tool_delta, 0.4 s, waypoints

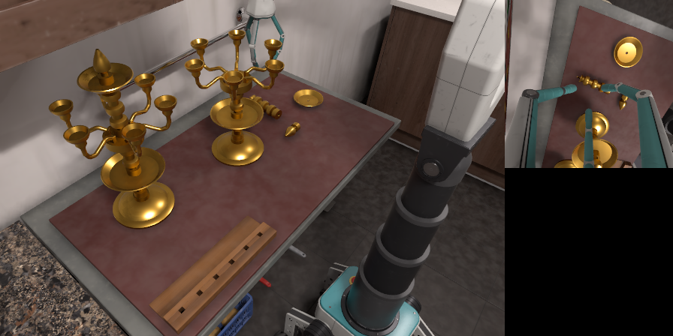R 30 599 1090, 2 100 -1, 61 -2 -80, 58, tips 0 -35 200, 31 18 200, -31 17 199. Base. Camera 791, 0 70 71, 100 -1 0

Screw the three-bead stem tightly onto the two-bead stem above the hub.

R489473621502499488499t500500500i500500500m500500500 B500500500
